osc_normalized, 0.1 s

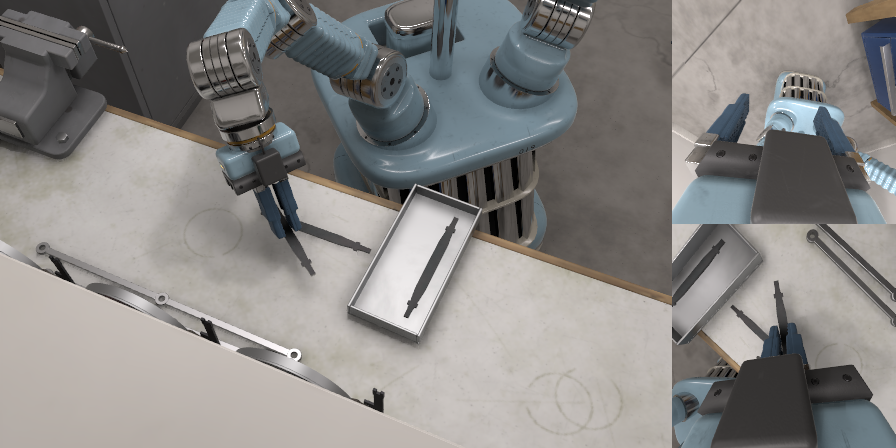R 496 -489 954, 49 7 -87, 14 -99 0, 12. L 425 202 960, 0 0 -100, 0 -100 0, 94. Camera 1062 -579 1818, -52 15 -84, 35 94 -5

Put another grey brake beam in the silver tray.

[0.040, 0.062, 0.002, -0.001, 0.008, -0.111, 0.99, 0.000, 0.000, 0.000, 0.000, 0.000, 0.000, -1.00]
